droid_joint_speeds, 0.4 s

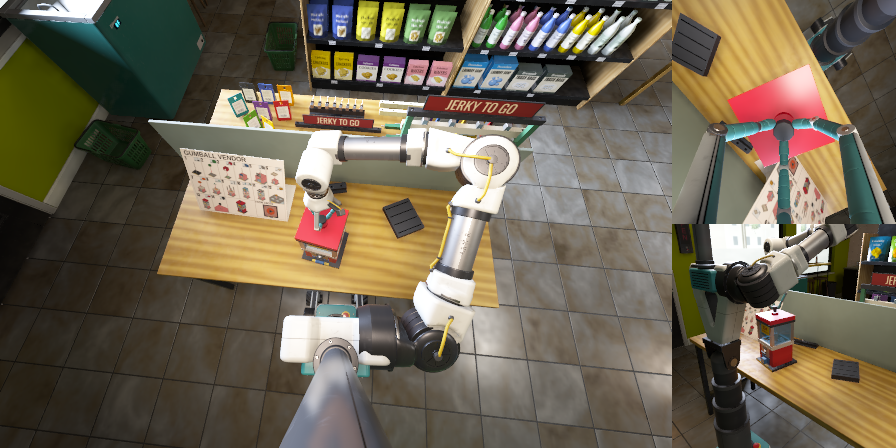R joints 122 18 -108 106 -64 76 148, 383 58 332, 0 0 -100, -39 92 0, 28, tips 0 -21 200, 17 10 199, -17 10 200. Torso joints 366. Base. Camera 59 -4 1126, 36 1 -93, 3 -100 0

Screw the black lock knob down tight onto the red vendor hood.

[0.00, 0.00, -0.01, 0.00, 0.00, 0.00, 0.11, 0.84, 0.000, -0.020, 0.005, 0.020, 0.008, 0.006, -0.019, 0.017, 0.008, 0.000, 0.000, 0.000, 0.000]
